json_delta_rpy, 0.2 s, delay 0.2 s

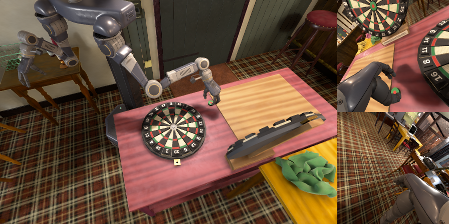R 334 -266 184, 0 0 -100, 100 0 0, 96, tips 15 -12 123, 21 106 124, 4 106 125, -13 107 122, -28 104 102. L -110 707 73, 1 -1 -100, -27 -96 1, 47, tips 15 -16 125, 24 -77 126, 6 -78 125, -10 -40 66, -22 -39 60. Base. Camera 579 832 887, -49 -31 -82, -50 87 -3

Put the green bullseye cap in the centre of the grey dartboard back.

{"left": {"position": {"x": -9.6, "y": 3.0, "z": -11.1}, "rotation": {"roll": 0.2, "pitch": 0.0, "yaw": -1.8}}}
